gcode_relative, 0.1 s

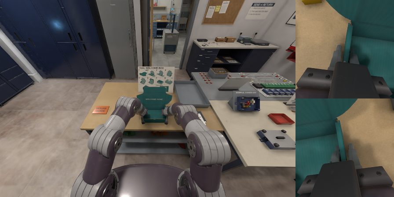R 609 -167 889, 57 -6 -82, -1 -100 7, 21. L 612 60 889, 57 5 -82, -2 -100 -7, 20. Base. Camera 26 0 1643, 72 1 -69, 1 -100 0

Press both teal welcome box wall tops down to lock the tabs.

T1 G91 G1 X0.0 Y0.0 Z0.0 A0.0 B0.0 C0.0 S20.8
T2 G91 G1 X0.2 Y0.5 Z-0.1 A0.0 B0.0 C0.0 S19.6
